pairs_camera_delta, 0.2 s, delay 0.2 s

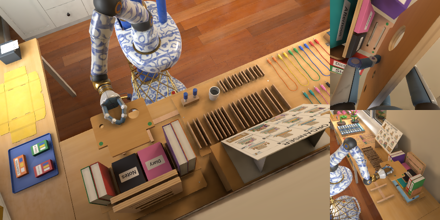R -174 46 876, 47 77 -43, -11 -44 -89, 6, tips 0 -18 145, 6 4 142, -6 4 142. Base. Camera 1129, -9 -42 -90

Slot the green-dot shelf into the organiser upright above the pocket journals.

position x=+29 y=+65 z=-17 rotation rx=-0.1 ry=-0.4 rz=-0.9 grip=-2 thumb thumb_x=+0 thumb_y=+25 thumb_z=-16 index index_x=-4 index_y=-15 index_z=-7 middle middle_x=+4 middle_y=-15 middle_z=-8 | base forward=+0 left=+0 turn_left=+0.0
